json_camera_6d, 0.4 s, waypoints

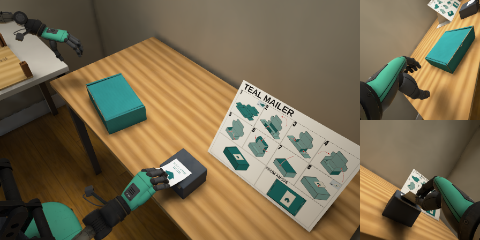R -60 175 842, 62 -1 79, 43 -84 -34, 0, tips 15 42 123, 21 53 125, 4 53 125, -12 46 120, -28 51 110. L -474 -276 1194, 26 66 70, -97 19 18, 73, tips 15 -3 124, 21 -91 125, 4 -91 125, -12 -91 121, -27 -92 108. Base. Camera 848, 0 -69 -73
{"right": {"position": [-0.060, 0.175, 0.842], "rotation": [-0.663, -0.546, 0.512, 0.426, -0.838, -0.342], "gripper": 0.000, "thumb": [0.015, 0.042, 0.123], "index": [0.021, 0.053, 0.125], "middle": [0.004, 0.053, 0.125], "ring": [-0.012, 0.046, 0.120], "little": [-0.028, 0.051, 0.110]}, "left": {"position": [-0.474, -0.276, 1.194], "rotation": [0.010, 0.725, -0.689, -0.965, 0.187, 0.183], "gripper": 0.073, "thumb": [0.015, -0.003, 0.124], "index": [0.021, -0.091, 0.125], "middle": [0.004, -0.091, 0.125], "ring": [-0.012, -0.091, 0.121], "little": [-0.027, -0.092, 0.108]}, "base": [0.000, 0.000, 0.000]}

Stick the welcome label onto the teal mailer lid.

{"right": {"position": [-0.081, 0.145, 0.781], "rotation": [-0.662, -0.547, 0.512, 0.344, -0.829, -0.441], "gripper": 0.001, "thumb": [0.016, 0.055, 0.118], "index": [0.020, 0.046, 0.122], "middle": [0.005, 0.049, 0.123], "ring": [-0.012, 0.047, 0.120], "little": [-0.028, 0.051, 0.110]}, "left": {"position": [-0.474, -0.276, 1.194], "rotation": [0.010, 0.725, -0.689, -0.965, 0.187, 0.183], "gripper": 0.073, "thumb": [0.015, -0.003, 0.124], "index": [0.021, -0.091, 0.125], "middle": [0.004, -0.091, 0.125], "ring": [-0.012, -0.091, 0.121], "little": [-0.027, -0.093, 0.108]}, "base": [0.000, 0.000, 0.000]}
